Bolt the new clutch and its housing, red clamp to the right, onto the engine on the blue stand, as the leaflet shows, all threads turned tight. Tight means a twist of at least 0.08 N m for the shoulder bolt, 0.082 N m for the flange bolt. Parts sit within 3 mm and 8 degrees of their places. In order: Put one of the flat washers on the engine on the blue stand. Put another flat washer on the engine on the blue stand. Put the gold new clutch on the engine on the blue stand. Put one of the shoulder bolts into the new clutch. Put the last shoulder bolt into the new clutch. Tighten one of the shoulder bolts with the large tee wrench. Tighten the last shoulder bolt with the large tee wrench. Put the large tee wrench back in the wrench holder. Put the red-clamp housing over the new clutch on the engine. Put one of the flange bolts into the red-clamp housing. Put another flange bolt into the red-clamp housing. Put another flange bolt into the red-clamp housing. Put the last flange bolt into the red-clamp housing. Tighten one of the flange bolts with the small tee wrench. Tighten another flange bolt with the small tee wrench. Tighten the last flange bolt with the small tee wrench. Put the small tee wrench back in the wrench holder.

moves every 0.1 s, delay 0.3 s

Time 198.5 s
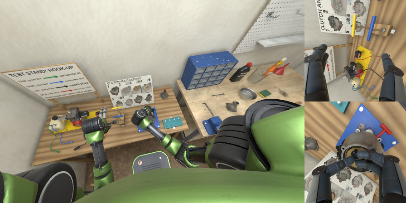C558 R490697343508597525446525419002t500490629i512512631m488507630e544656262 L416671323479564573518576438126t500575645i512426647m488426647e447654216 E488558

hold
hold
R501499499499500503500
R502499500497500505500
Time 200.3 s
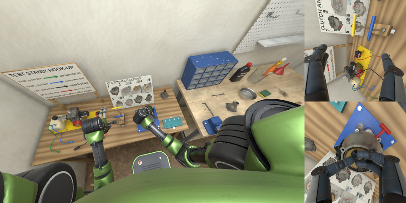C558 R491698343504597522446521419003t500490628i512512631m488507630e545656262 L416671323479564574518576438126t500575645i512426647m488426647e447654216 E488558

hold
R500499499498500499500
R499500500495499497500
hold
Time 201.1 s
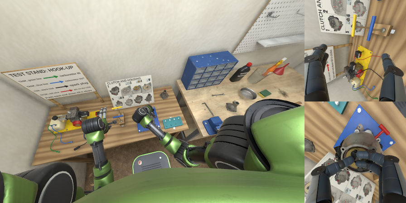C558 R490698343506598518446519418003t500489629i512511631m488507630e543656263 L416671323479564573518576438126t500575645i512426647m488426647e447654216 E488558

R501502499
hold
hold
hold
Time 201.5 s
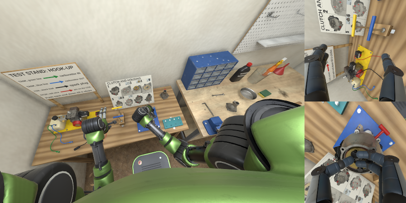C558 R490698343506598518447518417003t500489629i512511631m488507630e543656263 L416671323479564574518576438126t500575645i512426647m488426647e447654216 E488558

hold
hold
hold
R500500499
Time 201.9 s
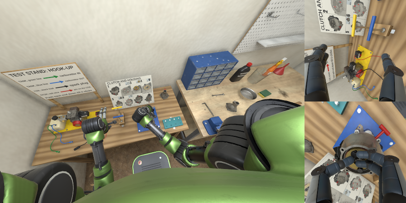C558 R491699343506598518447518417003t500489629i512511631m488507630e543656263 L416671323479564573518576438126t500575645i512426647m488426647e447654216 E488558

R500501499
hold
R501500499
hold
hold
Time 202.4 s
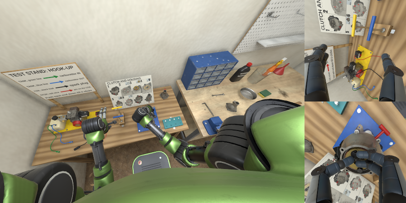C558 R490699343506598518447518417003t500489629i512511631m488507630e543656263 L416671323479564573518576438126t500575645i512426647m488426647e447654216 E488558

R501499499501500500500
R501499499502500500500
R501500498504501501500
R501500498506501502500
R501500497506501502500
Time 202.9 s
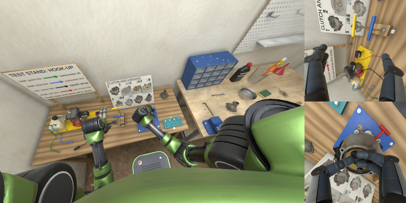C558 R491699343506598518447519418003t500489629i512511631m488507630e544656263 L416671323479564573518576438126t500575645i512426647m488426647e447654216 E488558

R501500497505500501500
R501501498503500500500
hold
hold
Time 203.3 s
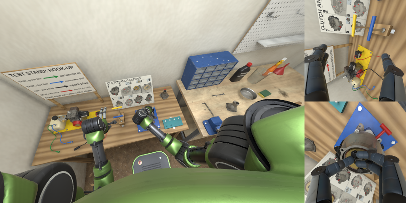C558 R491699343505597524446522419003t500489629i512511631m488507630e545656261 L416671323479564573518576438126t500575645i512426647m488426647e447654216 E488558

hold
Rt500501500i500499500
Rt500501500i500501500
Rt500498500i500502500m500502500
Rt500497500i500504500m500503500
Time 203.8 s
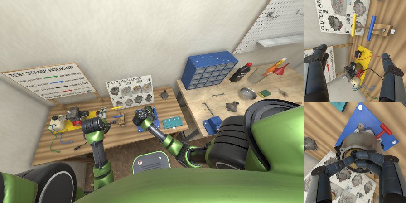C558 R491699342505597526446524420003t500488630i512510630m488507630e546656261 L416671323479564574518576438126t500575645i512426647m488426647e447654216 E488558

Rt500495500i500505501m500505500
Ri500506501
Ri500506501m500503500
Ri500506501
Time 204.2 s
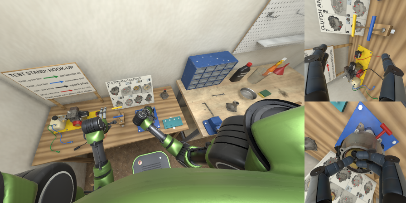C558 R491699342505597526446524420006t500487630i512511629m488509630e546656261 L416671323479564573518576438126t500575645i512426647m488426647e447654216 E488558

Ri500506502
Ri500506502
hold
Ri500505502
Ri500504503
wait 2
R500499499
R500496499
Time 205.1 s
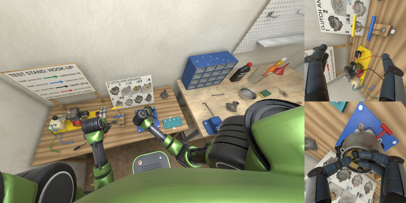C558 R491699342505597526446524420014t500483630i512516630m488512630e546656261 L416671323479564573518576438126t500575645i512426647m488426647e447654216 E488558

R500489499
R500484499
R501482499i500497499m500503501
R501485499
R501490499
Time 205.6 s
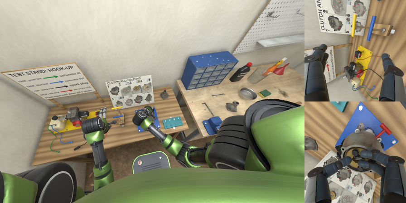C558 R491697342505596526446524420015t500483630i512519632m488512630e546656261 L416671323479564573518576438126t500575645i512426647m488426647e447654216 E488558

Ri500498499
hold
hold
R500499499
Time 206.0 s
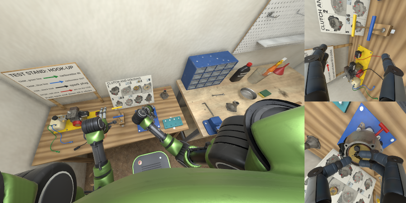C558 R491692342505596526446524420015t500483630i512516631m488515631e545656261 L416671323479564574518576438126t500575645i512426647m488426647e447654216 E488558

R500494499e500495500 L501494499e500495500
R501486499e500487500 L501486499e500487500
R501477499e500479500 L501476499e500479501
R501470499e500475500 L500470499e500475502
R501469499e500473500 L500469499e500474502
R500469499e500473500 L500469499e500474502
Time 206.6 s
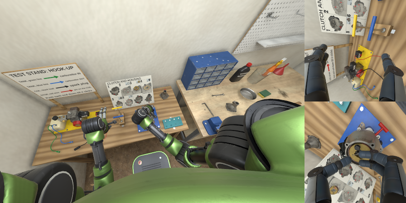C558 R491692342505596526446525420015t500483630i512516631m488515631e545656261 L416671323479564574518576438126t500575645i512426647m488426647e447654216 E488558

R500472499e500473500 L501472499e500473500
R500477499e501473500 L501477499e501473498
R501486499e501480499 L501486499e501479497
hold
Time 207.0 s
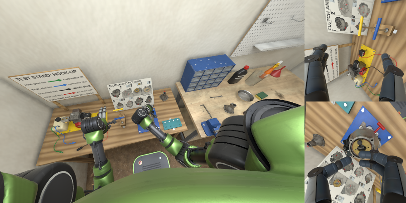C558 R491690342505596526446525420015t500483630i512516631m488515631e545656261 L416670323479564573518576438126t500575645i512426647m488426647e447654217 E488558

hold
hold
hold
B497502500
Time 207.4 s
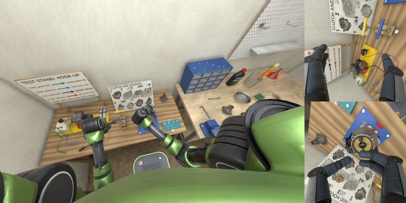C558 R491692342505596526446525420015t500483630i512516631m488515631e545656261 L416671323479564573518576438126t500575645i512426647m488426647e447654216 E488558

B488507500
B475515500
B463523500
B455528500
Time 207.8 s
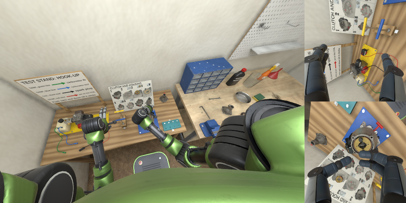C558 R491692342505597526446524420015t500483630i512516631m488515631e545656261 L416671323479565573518576438126t500575645i512426647m488426647e447654216 E488558

B452530500
B455528500
B464522500
B477514500
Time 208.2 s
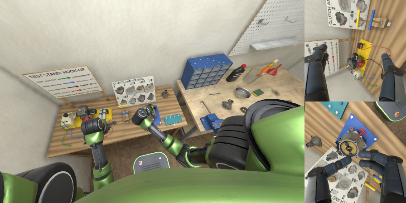C558 R491692341505596526446524420015t500483630i512516631m488515631e546656262 L416671322479564573518576438126t500575645i512426647m488426647e448654217 E488558

B490506500
hold
hold
R500500500
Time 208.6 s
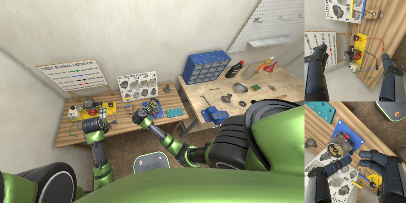C558 R492691344505596527446525420015t500483630i512516631m488515631e547656265 L417671325479564574518577439126t500575645i512426647m488426647e449654221 E488558

hold
hold
hold
hold
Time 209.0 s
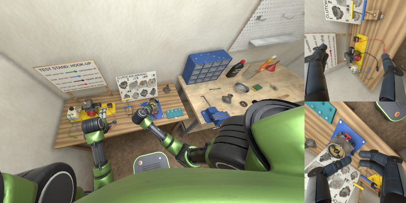C558 R490692342505597526446524420015t500483630i512516631m488515631e545656259 L415671323479565573518576438126t500575645i512426647m488426647e446654214 E488558

hold
hold
hold
hold
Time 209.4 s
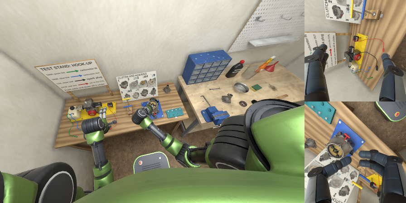C558 R491692343505596526446525420015t500483630i512516631m488515631e546656262 L416671324479564574518577438126t500575645i512426647m488426647e447654217 E488558

hold
Rt500498502i500502502m500503502
Rt500485511i500514511m500514511
Rt500464518i500535518m500536518
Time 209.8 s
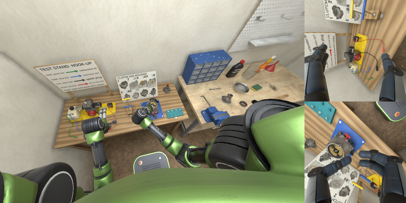C558 R491692342505596526446524420015t500483630i512516631m488515631e545656261 L416671323479564573518576438126t500575645i512426647m488426647e447654216 E488558

Rt500450514i500548514m500548514
Rt500457505i500543505m500543505
hold
Rt500489497i500512497m500512497
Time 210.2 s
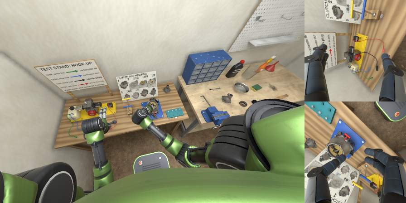C558 R491692342505596526446525420061t500460645i512538646m488538646e545656261 L416671323479564573518576438126t500575645i512426647m488426647e447654216 E488558

hold
hold
R496501501502505502500t500508500i500492500m500492500
R491502503503512505500t500512500i500487500m500488500
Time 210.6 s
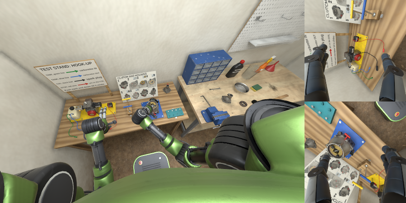C558 R491692342505596526446525420126t500426646i512572647m488572647e545656261 L416671323479564574518576438126t500575645i512426647m488426647e447654216 E488558

R480505507506523510500t500512500i500488500m500488500
R471508511509533514500t500511500i500489500m500489500
R464510514512541519500t500511500i500488500m500489500
R461511515513545523500t500511500i500488500m500488500
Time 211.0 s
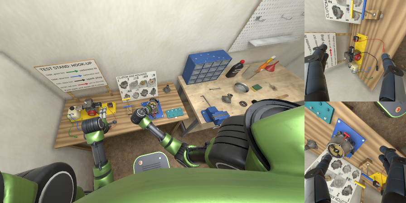C558 R489693343504596528439524425112t500434646i512563647m488564647e544656262 L416671323479564573518576438126t500575645i512426647m488426647e447654216 E488558

R460512516513546527500t500511500i500488500m500489500
R460511516513545530500t500511500i500488500m500489500
R460511516512545532500t500511500i500488500m500488500
R460511516509544532500t500511500i500488500m500488500
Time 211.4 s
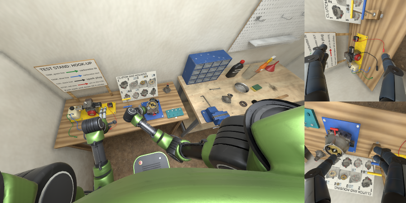C558 R477696348498592540407514465086t500447646i512550647m488551647e533654269 L416671323479564573518576438126t500575645i512426647m488426647e447654216 E488558

R460511516506543532500t500511500i500488500m500488500
R460511517504542532500t500512500i500488500m500488500
R460511517503541533500t500512500i500488500m500488500
R460511517503540534500t500513500i500489500m500488500
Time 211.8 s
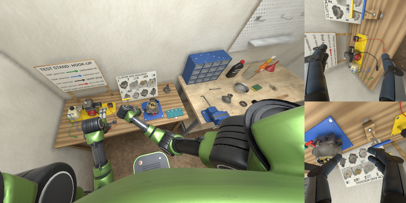C558 R462701354491583555403479516059t500460646i512536647m488537647e522650276 L416671323479564573518576438126t500575645i512426647m488426647e447654216 E488558

R460511516503539536500t500506500i500495500m500494500
R461511515504536537500t500506500i500496500m500495500
R467510513503530533500t500506498i500496499m500496499
R475507510503523527500t500502500i500499500m500499500
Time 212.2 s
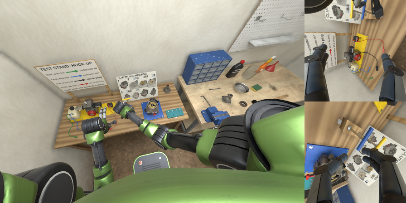C558 R448705360489577563435446554031t500475646i512522647m488523647e514645284 L416671323479564573518576438126t500575645i512426647m488426647e447654216 E488558

R486504506502514517500t500501500m500499500
R494501503501506509500
hold
hold
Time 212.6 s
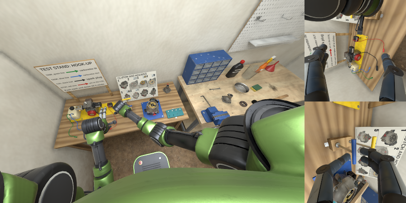C558 R437708365486570570480428567024t500479645i512520646m488520647e510642287 L416671323479564573518576438126t500575645i512426647m488426647e447654216 E488558

hold
hold
R502502501
R502507504501499500500
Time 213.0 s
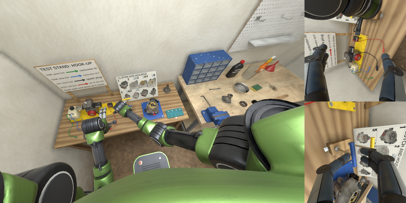C558 R436708366485569571485427567024t500479646i512520647m488520647e510642287 L416671323479564573518576438126t500575645i512426647m488426647e447654216 E488558

R502511507
R501513509501499501500
R500512509
R500510508
R500506505
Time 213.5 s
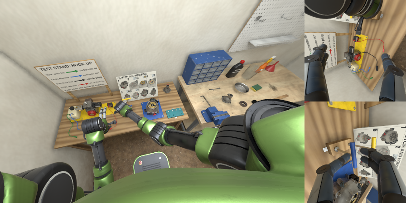C558 R436710367484568571485427567024t500479646i512520647m488520647e510641288 L416671323479564574518576438126t500575645i512426647m488426647e447654216 E488558

hold
hold
Rt500505500i500496500m500496500
Ri500495500m500495500
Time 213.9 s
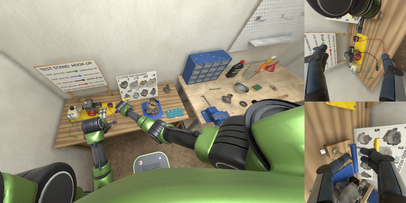C558 R435714370483568572485426566024t500479646i512520647m488520647e508639290 L416671323479564573518576438126t500575645i512426647m488426647e447654216 E488558

R501499500t500506500i500495500m500495500
Rt500506500i500495500m500495500
Rt500506500i500495500m500495500
Rt500501500i500495500m500495500
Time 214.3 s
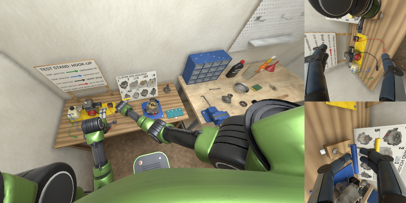C558 R435715370483568572485427566017t500483646i512517647m488517647e507639291 L416671323479564574518576438126t500575645i512426647m488426647e447654216 E488558

Rt500506497i500495498m500495498
Rt500517491i500488494m500488494
Rt500526485i500481490m500481490
Rt500528484i500479490m500479490
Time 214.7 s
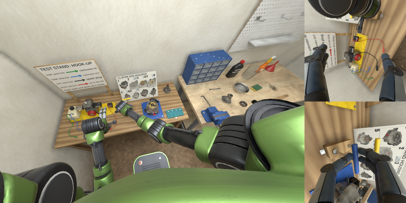C558 R435714370483568572485427566011t500486646i512514647m488514647e507639291 L416671323479564573518576438126t500575645i512426647m488426647e447654216 E488558

Rt500526485
hold
hold
hold
hold
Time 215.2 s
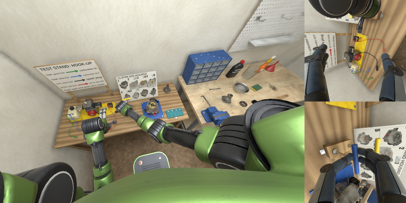C558 R435715370483568572485427566008t500488644i512513646m488512646e507639291 L416671323479564573518576438126t500575645i512426647m488426647e447654216 E488558

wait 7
R502498499
hold
hold
hold
R502496499
R502492499
R501484499
R501477499
R501470499
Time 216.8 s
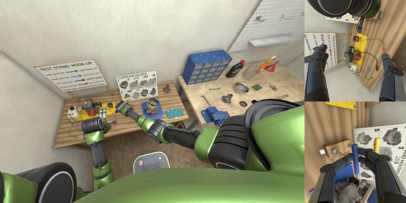C558 R436714370483568572485426566008t500488644i512513646m488512646e508639290 L416671323479564573518576438126t500575645i512426647m488426647e447654216 E488558

R501468499
R501471499
R501477499
R501486499
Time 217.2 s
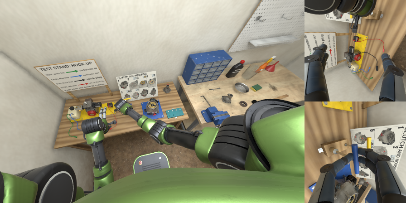C558 R436706370483568572485426566008t500488644i512513646m488512646e509641289 L416671323479564574518576438126t500575645i512426647m488426647e447654216 E488558

hold
hold
hold
R508496498501499500500t500525487i500479490m500479490
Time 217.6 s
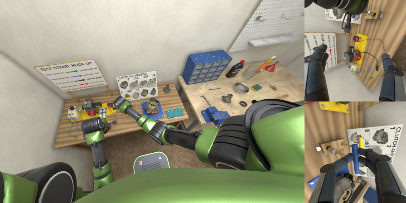C558 R435699370483568571485427566008t500488644i512513646m488513646e510641289 L416671323479564574518576438126t500575645i512426647m488426647e447654216 E488558

R516492497503497501500
R531487496505495502500
R542481495507493504500
R552477493509491505500
R557475493511490505500
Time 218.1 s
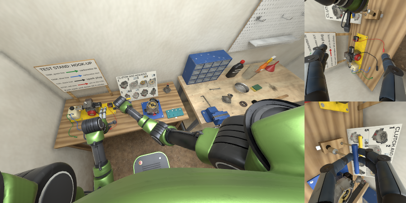C558 R437699370482567572484426565008t500488644i512513646m488513646e512643287 L416671323479564573518576438126t500575645i512426647m488426647e448654216 E488558

R559474492512491505500
R559474493512491505500
R559474493512492504500
R558475493513492504500
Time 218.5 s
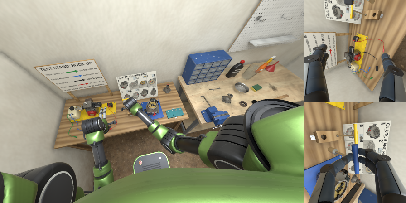C558 R452692368472559575482420557008t500488644i512513646m488513646e528651278 L416671323479564574518576438126t500575645i512426647m488426647e447654216 E488558

R559478492513492504500
R560483492513492504500
R559490493513493504500
R554497493512494504500
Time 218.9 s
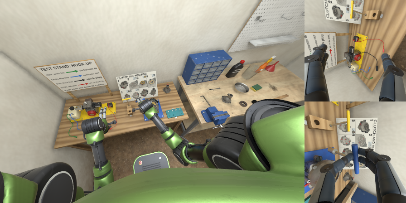C558 R472683367461547579482412543008t500488644i512513646m488513646e544656264 L416671323479564574518576438126t500575645i512426647m488426647e447654216 E488558

R540505495510496503500
R526510498507498502500
R512512500
R505511501
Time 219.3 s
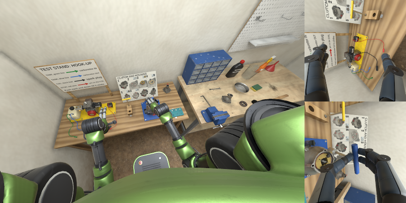C558 R491678365451533581483406529008t500488644i512513646m488513646e554655248 L416671323479564574518577438126t500575645i512426647m488426647e447654216 E488558

R501507500
hold
hold
hold
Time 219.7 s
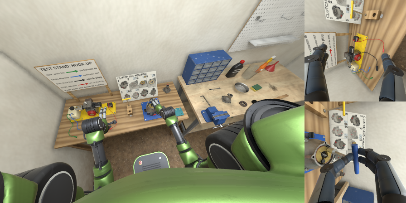C558 R498682365449528581484404523008t500488644i512513646m488513646e555655243 L416671323479564573518576438126t500575645i512426647m488426647e447654216 E488558

hold
hold
hold
R499499499t500524487m500478489
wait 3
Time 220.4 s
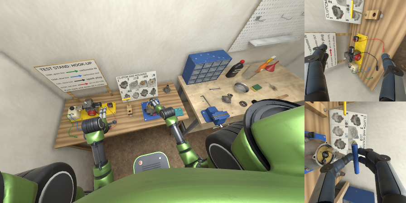C558 R498683365449528582484404523008t500488644i512513646m488513646e555655243 L416671323479564573518576438126t500575645i512426647m488426647e447654216 E488558

R502500499501499501500
R503501500
R503502500
R501501501
